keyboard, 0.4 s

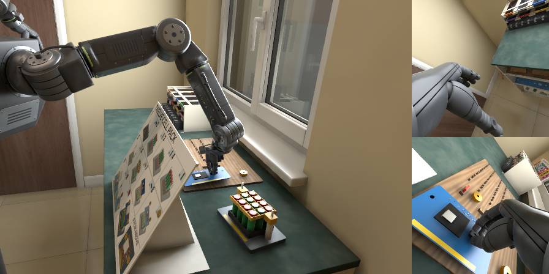R 51 461 842, 9 100 3, -34 0 94, 6, tips 13 30 105, 19 49 105, 4 49 105, -8 34 48, -18 34 44. L -675 152 1160, 0 100 0, -28 0 -96, 81, tips 13 10 103, 18 -89 104, 3 -90 105, -11 -90 102, -24 -88 86. Base. Camera 500, 2 38 93, 100 -6 0

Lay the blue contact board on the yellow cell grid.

R> d9 r43 s19 e9 x6 little 0 1 -1
